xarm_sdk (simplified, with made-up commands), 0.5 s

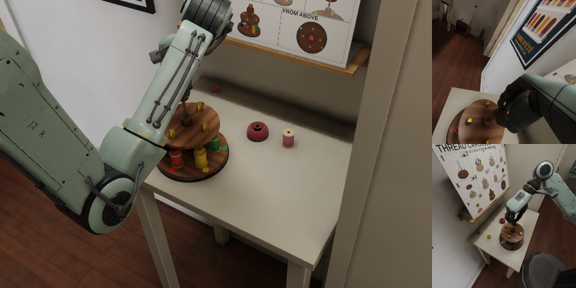R 477 200 218, 1 3 -100, 26 96 3, 15, tips 20 40 148, 32 74 150, 8 73 150, -13 51 67. Camera 41 -454 800, 44 56 -70, 73 -67 -8
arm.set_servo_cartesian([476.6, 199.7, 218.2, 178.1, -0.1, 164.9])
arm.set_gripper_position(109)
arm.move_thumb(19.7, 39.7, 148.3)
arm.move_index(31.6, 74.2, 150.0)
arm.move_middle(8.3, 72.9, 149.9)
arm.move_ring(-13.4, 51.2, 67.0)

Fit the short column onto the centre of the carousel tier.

arm.set_servo_cartesian([476.8, 199.9, 179.2, 178.1, 0.0, 164.9])
arm.set_gripper_position(0)
arm.move_thumb(21.2, 53.7, 144.3)
arm.move_index(29.4, 66.2, 147.1)
arm.move_middle(8.2, 66.4, 147.4)
arm.move_ring(-13.4, 51.3, 67.0)
